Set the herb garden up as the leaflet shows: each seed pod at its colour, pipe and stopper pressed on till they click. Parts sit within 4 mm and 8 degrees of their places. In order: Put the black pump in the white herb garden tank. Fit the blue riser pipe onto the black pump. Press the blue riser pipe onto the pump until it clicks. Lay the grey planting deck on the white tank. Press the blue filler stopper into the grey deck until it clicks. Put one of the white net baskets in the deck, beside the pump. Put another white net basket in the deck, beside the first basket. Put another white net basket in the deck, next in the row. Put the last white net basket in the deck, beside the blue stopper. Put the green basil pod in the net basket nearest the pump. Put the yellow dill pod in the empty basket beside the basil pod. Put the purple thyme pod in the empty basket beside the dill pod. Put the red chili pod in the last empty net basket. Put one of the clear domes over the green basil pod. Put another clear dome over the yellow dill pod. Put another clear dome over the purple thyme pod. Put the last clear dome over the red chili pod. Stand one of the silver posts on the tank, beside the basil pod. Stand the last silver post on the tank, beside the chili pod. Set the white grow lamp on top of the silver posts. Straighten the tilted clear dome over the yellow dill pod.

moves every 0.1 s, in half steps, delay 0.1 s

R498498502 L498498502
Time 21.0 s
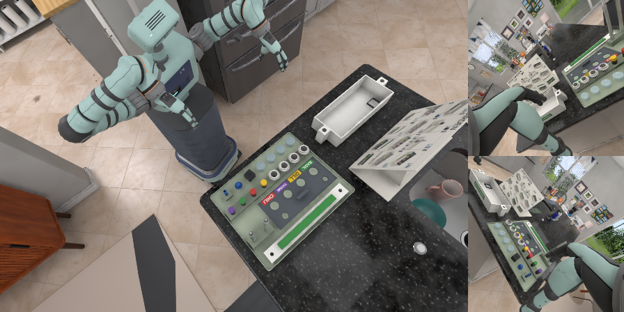C564 R435656362500600500580500440081t513490603i518589604m503590605e352641351 L512666421500600500420500560081t513510603i520411604m505411605e502655502

hold
Li501500500
Lm501500500
Li502500500m502500500
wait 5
R497488503 L497488503e495488505
R495472505e507490494 L495472505e486462509
R493458506498500498500e510480492 L493456506500500498500e480446511
R495452503e509470496 L495448503e481442508
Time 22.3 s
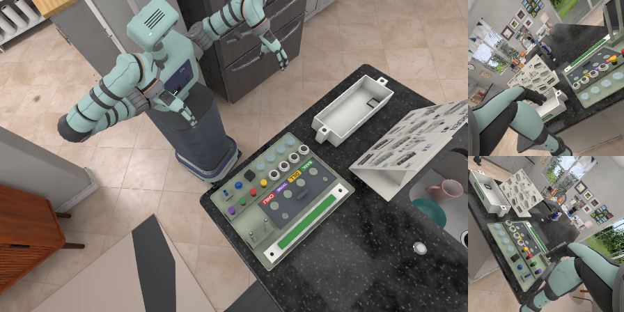C564 R435653362500600500580500440081t513490603i518589604m503590605e352639351 L512663421500600500420500560081t513510603i520411604m505411605e500651503

R497450503e508464498 L497450503e482444504
R500460500e508466498 L500460500e486452503
R504474499502500502500e505472497 L504476499e492462502
R505492497e505486495 L506494499500500502500e498480500
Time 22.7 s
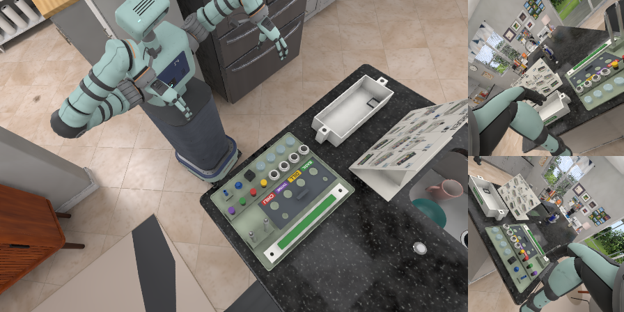C564 R434643362500600499580499440081t513490603i518589604m503590605e353632351 L511653422501600500420501560081t513510603i520411604m505411605e495638505

Re505500495
L500500500
hold
hold
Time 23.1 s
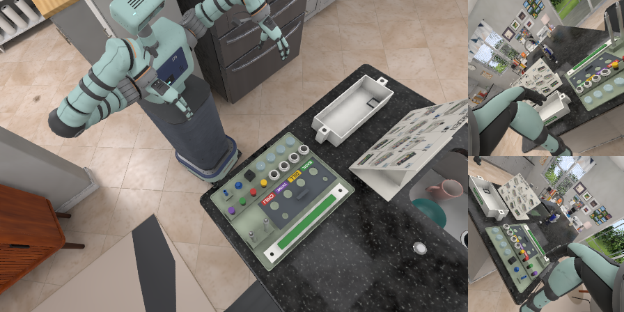C564 R435643362500600500580501440081t513490603i518589604m503590605e354630350 L512653421500600500420499560081t513510603i520411604m505411605e495635505

B501500499
B507501493
B519502480
B532502467
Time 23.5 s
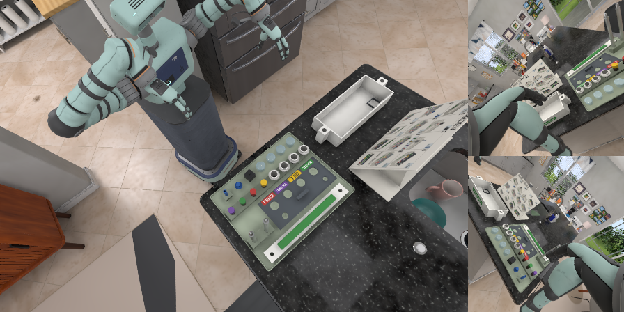C564 R434642361500600500580500440081t513490603i518589604m503590605e354630349 L512652420500600500420500560081t513510603i520411604m505411605e497635503

B543503457
B549503450
B552503446
B552503447
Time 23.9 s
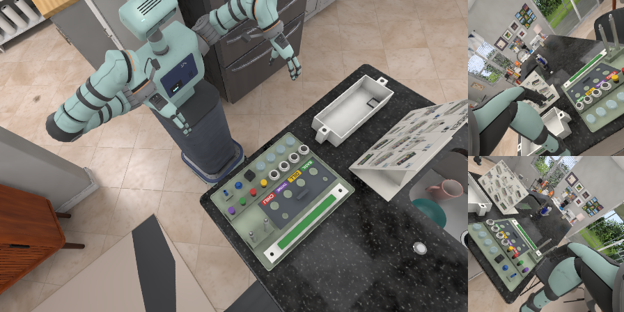C564 R437643345500600500571501430081t513490603i518589604m503590605e354630344 L521652394500600500429500570081t513510603i520411604m505411605e515636479

B547503452
B538502461
B527502472
B514501486
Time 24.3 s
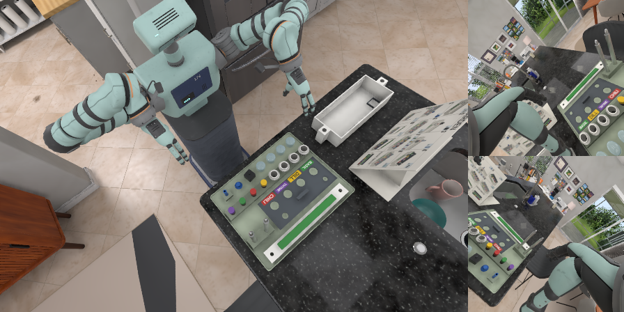C564 R436643326499600501560501420081t513490603i518589604m503590605e353630338 L526653361499600501440499580081t513510603i520411604m505411605e532635448

hold
hold
hold
hold
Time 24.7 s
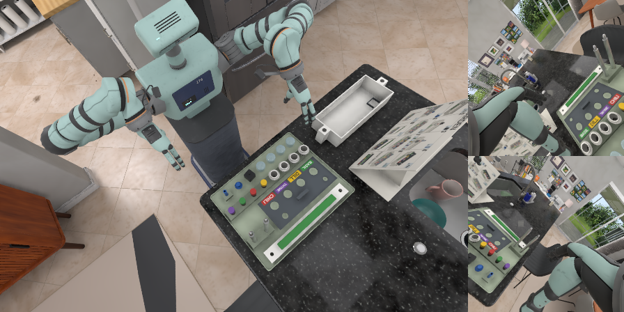C564 R434642324500600500558500419081t513490603i518589604m503590605e352630337 L525652357500600500442500581081t513510603i520411604m505411605e535635443

hold
hold
hold
hold
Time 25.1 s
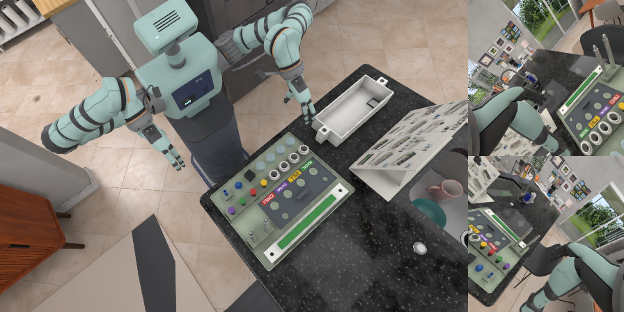C564 R435643323500600501558501419081t513490603i518589604m503590605e353630337 L526652356500600500442499581081t513510603i520411604m505411605e535635442

R493498506 L493498508i500501500
R475516489500502500500 L484520501498498498500t500494501i500509501m500506500
R454534469500506500500 L472546492495496497500t500489501i500514501m500512500
R440546458500506500500 L460566486495496495500t500488501i500512500m500512500
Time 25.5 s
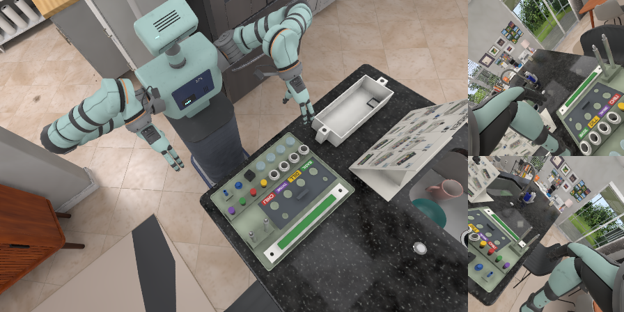C564 R432644323500600500558500418081t513490603i518589604m503590605e351632337 L524654357500600499441501581081t513509604i520414605m505412605e535636442

R433550455500506500500 L452576484494494493500t500495500i500505500m500506500
R431550456500508500500 L448582487492494493500t500496500i500502500m500505500
R433548457500508500500 L446584489490494494500t500495500i500503500m500503500
R436546461498508500500 L449584491493494495500t501477499i499512500m500511499
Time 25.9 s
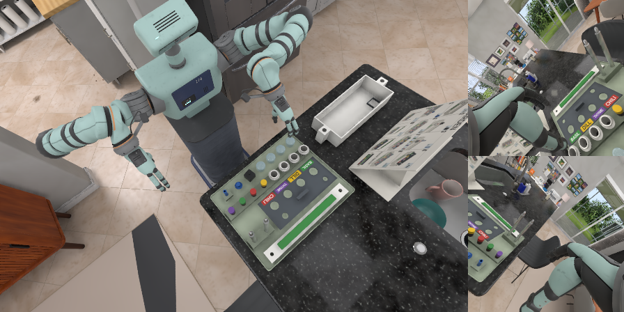C564 R418656312500600501553500415081t513490603i518589604m503590605e337641339 L515672353505600495438507578061t513498605i520425605m505423605e536639438

R436548461498508500500 L448584489493494495500t500496500i500502500m500502500
R436550459500506500500 L448586487492494493500t500504500i500497500m500499500
R435548457500506500500 L450586486492494493500
R435548457498508500500 L450584486492494493500
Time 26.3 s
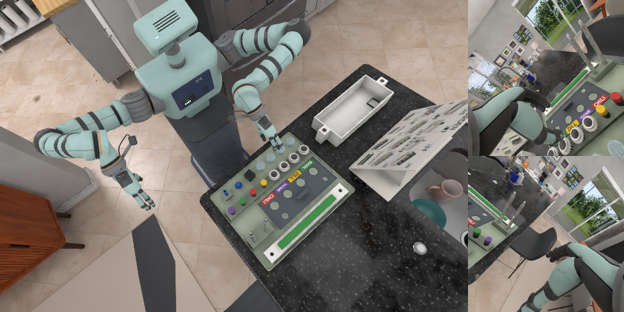C564 R404667302501600500549500413081t513490603i518589604m503590605e326648345 L503691349511599489435515574048t513490605i520430605m505428605e533644427

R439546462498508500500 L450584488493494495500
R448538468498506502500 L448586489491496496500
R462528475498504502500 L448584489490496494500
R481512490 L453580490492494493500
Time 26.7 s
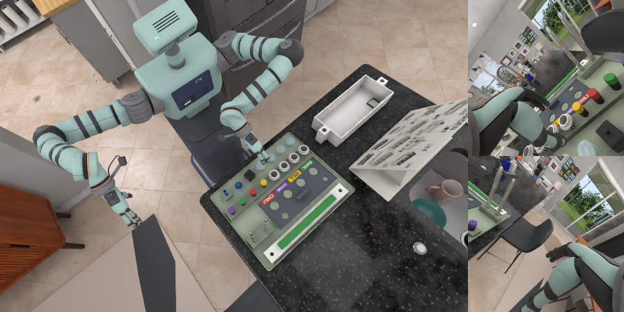C564 R390678292500600500544500410081t513490603i518589604m503590605e319652352 L492711345516597484433522570055t513495605i520427605m505427605e526651413

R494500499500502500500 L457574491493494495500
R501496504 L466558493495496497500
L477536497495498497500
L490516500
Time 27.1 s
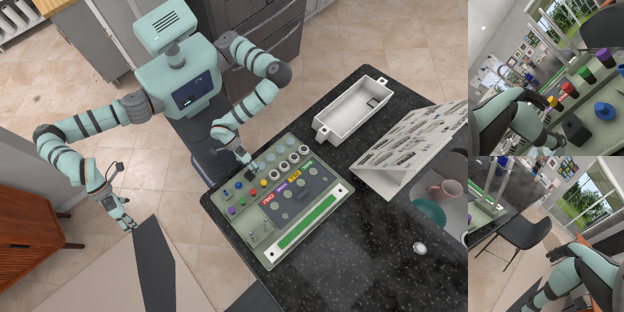C564 R388680290500600500543500410081t513490603i518589604m503590605e318653353 L482728342521596481431528566055t513495605i520427605m505427605e515660400

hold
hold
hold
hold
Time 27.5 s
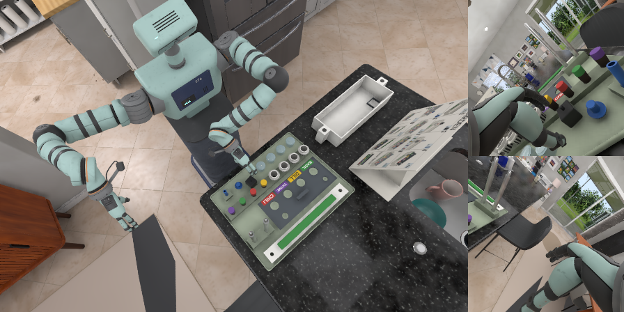C564 R388680291500600500543500410081t513490603i518589604m503590605e318653353 L481730342521595479431530566055t513495605i520427605m505427605e514662399

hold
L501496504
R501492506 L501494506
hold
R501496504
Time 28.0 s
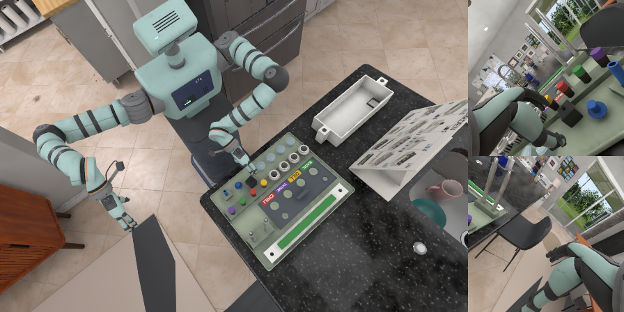C564 R388680291500600500543500410081t513490603i518589604m503590605e318653353 L481730342521595479431530566055t513495605i520427605m505427605e514661399

hold
hold
L504498481500498500500
L510500461
L510500461
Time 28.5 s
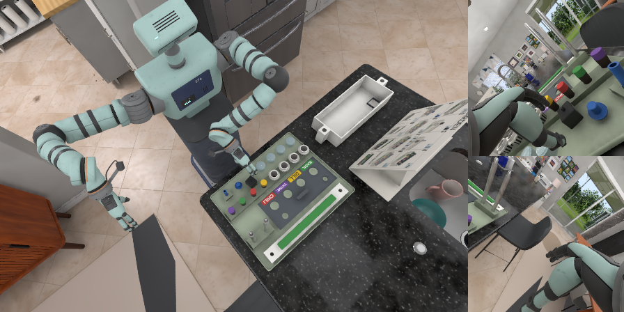C564 R388680291500600500543500410081t513490603i518589604m503590605e318653353 L482730340522595480431530565055t513495605i520427605m505427605e514662398

L510498469500498500500
L505498485
hold
hold
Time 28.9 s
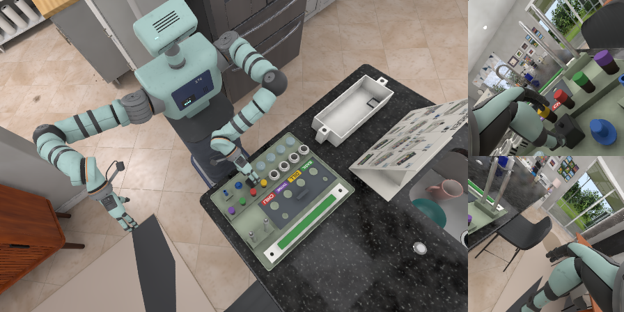C564 R388680291500600500543500410081t513490603i518589604m503590605e318653353 L483731333522596481430529565055t513495605i520427605m505427605e512664397

hold
L500512502500502500500t500499500i500503500m500503500
L502526500t500496500i500505500m500505500
L502532500m500505500
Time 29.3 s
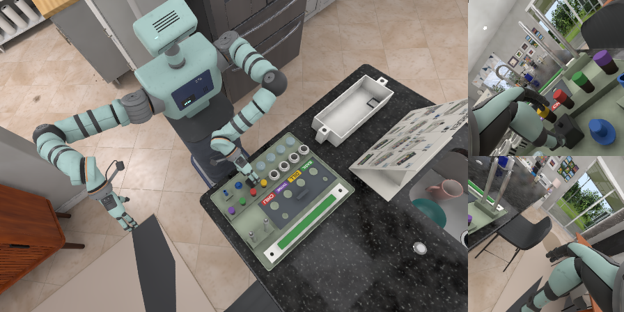C564 R388680291500600500543500410081t513490603i518589604m503590605e318653353 L483732333522596480430529565055t513495605i520428605m505427605e512666397

L500532502i500505500m500505500
L499526504t500497500i500505500m500505500
L501516504t500496500i500505500m500505500
L501506504i500505500m500505500
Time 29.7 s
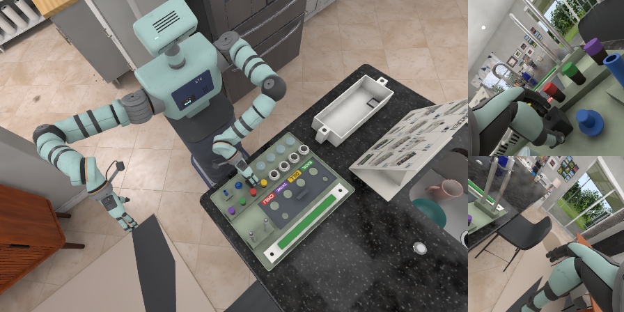C564 R388680291500600500543500410081t513490603i518589604m503590605e318653353 L483739332522596480430529565044t513491605i520434605m505434605e512671396

Lt500496500i500505500m500505500
Lt500496500i500505500m500505500
Li500501500m500501500
L500498502t500490499i500504499m500503499
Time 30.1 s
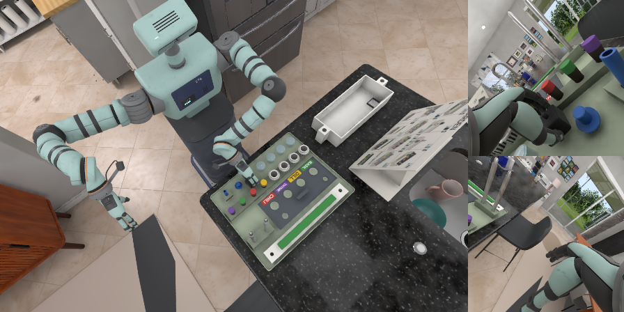C564 R388680291500600500543500410081t513490603i518589604m503590605e318653353 L484740332522596480430529565037t513489605i520439606m505439606e512672396

Lt501484497i500507498m500506498
Lt501483496m500507497
Lt501482496i499509498m500509497
hold
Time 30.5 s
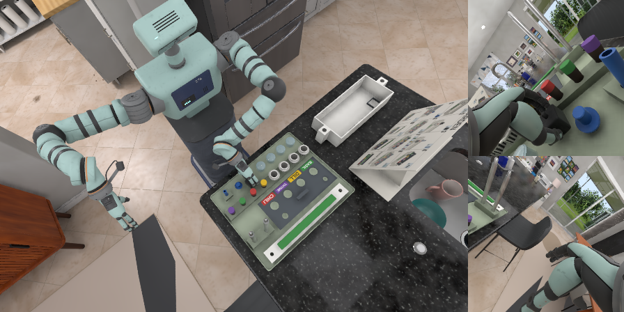C564 R388680291500600500543500410081t513490603i518589604m503590605e318653353 L483740332522596480430529565035t513486604i520439605m506439605e512672396

L501492504i499509498
L501474504t502483497
L501450504
L506436507
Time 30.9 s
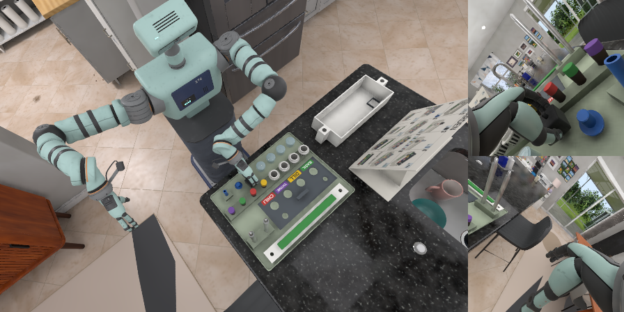C564 R388680291500600500543500410081t513490603i518589604m503590605e318653353 L484737332522596480430529565035t513487604i520440605m506439605e512670396

L513430512
L531434522498492500500
L550446532498482500500
L569464542500476500500
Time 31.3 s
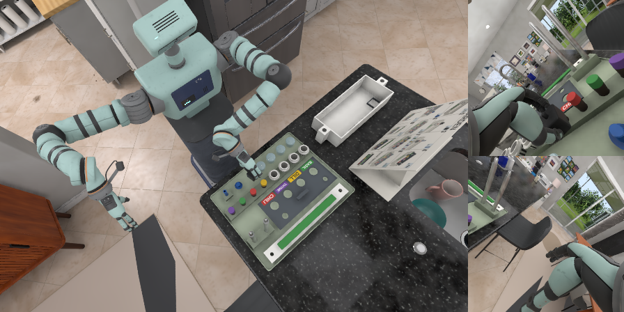C564 R388680291500600500543500410081t513490603i518589604m503590605e318653353 L489723336522595480428530562035t513487604i520440605m506439605e516660400

L583480552500474498500
L588488557500476498500
L590492558500476498500
L593492560500476498500
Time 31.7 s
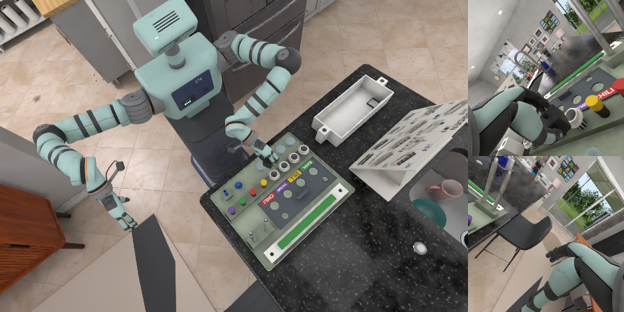C564 R388680291500600500543500410081t513490603i518589604m503590605e318653353 L506719347526595484418530548035t513487604i520440605m506439605e525654410

L590492558500476498500
L590492558500476498500
L592492558500476498500
L592492556500474498500
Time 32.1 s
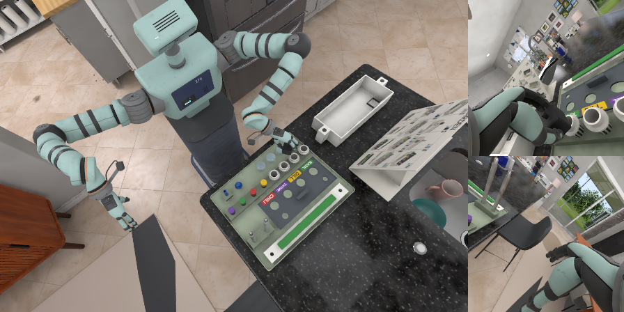C564 R388680291500600500543500410081t513490603i518589604m503590605e318653353 L527718360529595488411532532035t513487604i520440605m506439605e534651423

L590492556500474498500
L588492557500474498500
L588492557500472498500
L590494556497470497500
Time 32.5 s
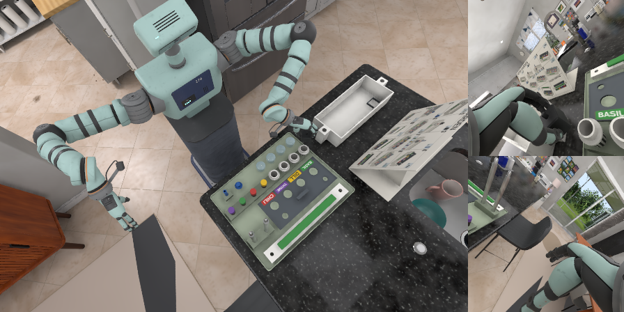C564 R388680291500600500543500410081t513490603i518589604m503590605e318653353 L547716372532595494406532514035t513487604i520440605m506439605e541651437

L590494556497470497500
L588494557500470498500
L588494557500470498500
L590494556500474498500
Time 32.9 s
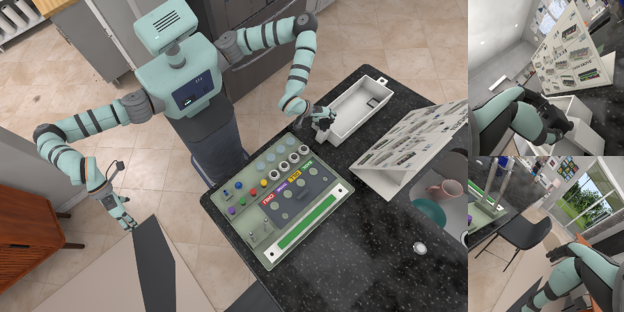C564 R388680291500600500543500410081t513490603i518589604m503590605e318653353 L567716385534594500406534491035t513487604i520440605m506439605e544652449

L590494556498476498500
L588494555497476497500
L588494555499476496500
L588494555500476498500
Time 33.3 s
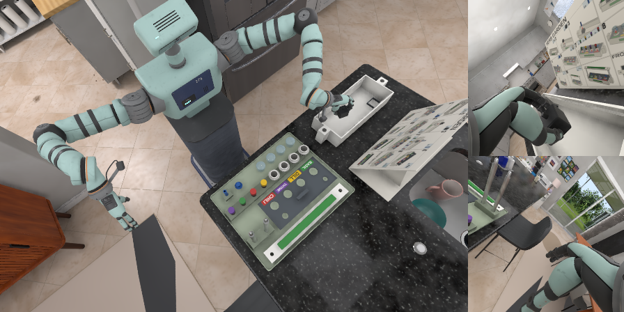C564 R388680291500600500543500410081t513490603i518589604m503590605e318653353 L587715397534594506410535473035t513487604i520440605m506439605e546654458

L588494555498478498500
L588494555500478498500
L588494555500476498500e503510493
L588494555497476497500e503510485
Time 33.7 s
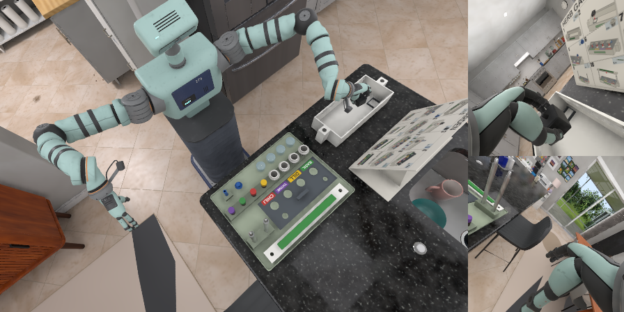C564 R388680291500600500543500410081t513490603i518589604m503590605e318653353 L607715410533594512417535457035t513487604i520440605m506439605e546657461

L587496553497478497500
L578510547500480498500
L566524539500482498500
L538534523500488498500
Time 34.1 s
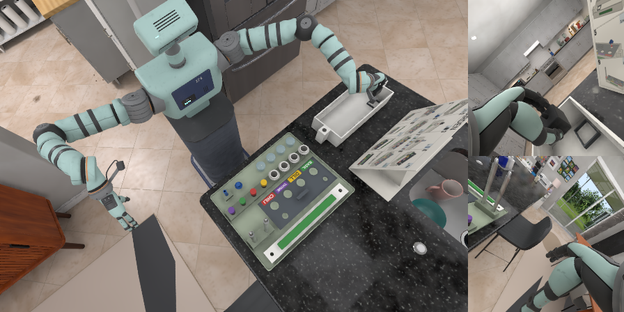C564 R388680291500600500543500410081t513490603i518589604m503590605e318652353 L625716422531594516426535443035t513487604i520440605m506439605e547661458

L510534506
L498520500
L498504500500502498500
hold
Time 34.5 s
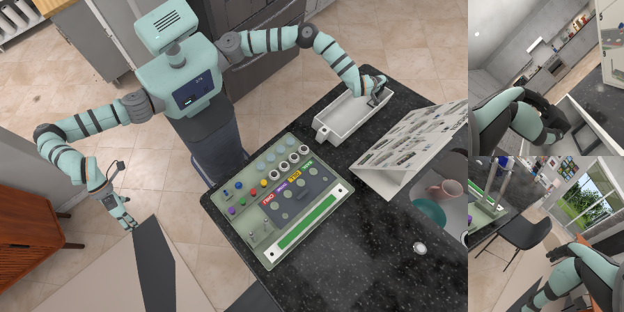C564 R388680291500600500543500410081t513490603i518589604m503590605e318652353 L629723424531593517428535440035t513487604i520440605m506439605e548666454

hold
hold
hold
L496496501
L496496499
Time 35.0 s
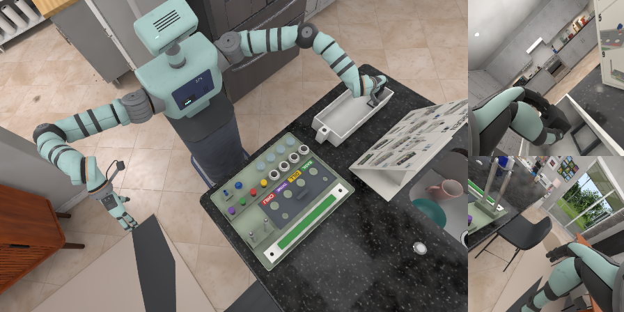C564 R388680291500600500543500410081t513490603i518589604m503590605e318652353 L629723424532593517428536441035t513487604i520440605m506439605e548667454

hold
hold
hold
L502510500498500492500
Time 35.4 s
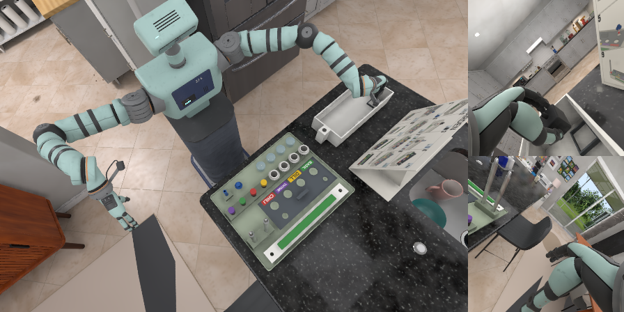C564 R388680291500600500543500410081t513490603i518589604m503590605e318652353 L628723423532593517428536441035t513487604i520440605m506439605e548667454

L506524499497500484500
L505530497495500478500
L505530497495500478500
L506534499497498486500
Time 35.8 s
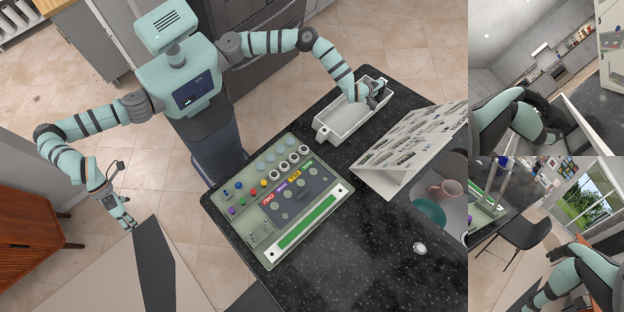C564 R388680291500600500543500410081t513490603i518589604m503590605e318652353 L630729422543589515433543440035t513487604i520440605m506439605e548670453

L506534499499498494500
L502524500
L498514502
L495504505
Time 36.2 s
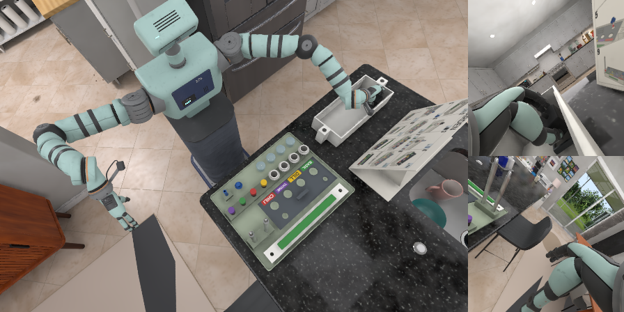C564 R388680291500600500543500410081t513490603i518589604m503590605e318652353 L632736422547587515435545439035t513487604i520440605m506439605e548675449

L491498508
L491496508
L495496505
L496498501501500506500
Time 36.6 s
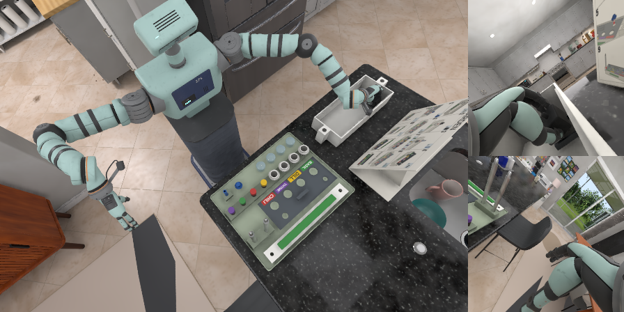C564 R388680291500600500543500410081t513490603i518589604m503590605e318652353 L631736423547587515435545439035t514487605i520440605m506440605e548675450

L495500497501502512500
L497500497501502516500
L502502498502500520500
L504506499502500520500
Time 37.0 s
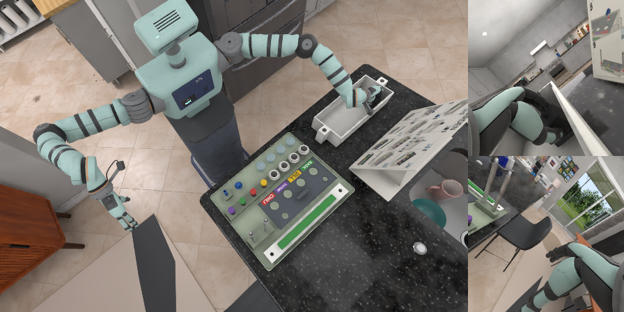C564 R388680291500600500543500410081t513490603i518589604m503590605e318652353 L631737422539591515431540440034t515486605i520439605m506439605e548675450

L503506497502500518500
L502504498501500514500
L500500498
hold
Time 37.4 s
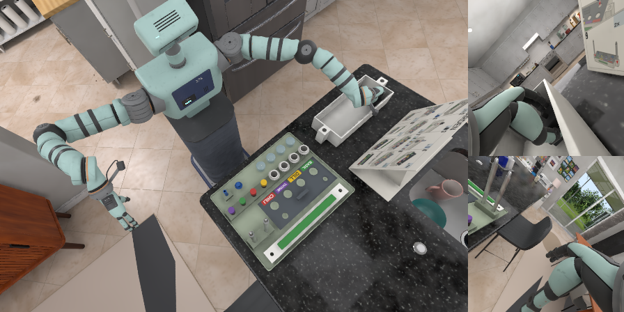C564 R388680291500600500543500410081t513490603i518589604m503590605e318652353 L632739422527595517427532440034t514486605i520439605m506439605e547679446

hold
hold
L498498498
hold
